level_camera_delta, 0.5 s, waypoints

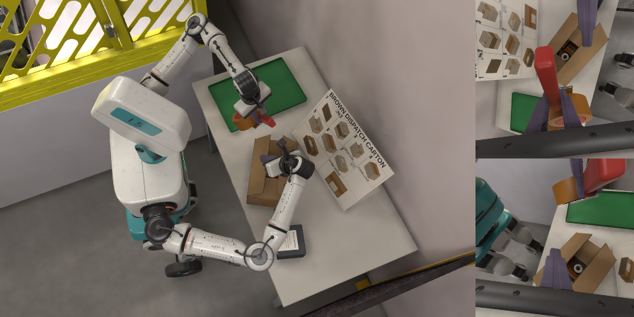R 80 1376 572, -42 79 45, 86 18 48, 0. L 69 1317 711, 22 97 5, -74 20 -64, 22. Base. Camera 1664, -1 92 38, 100 1 0

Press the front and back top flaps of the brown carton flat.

R500500499500500500500 L500499499501500501490 B493499569
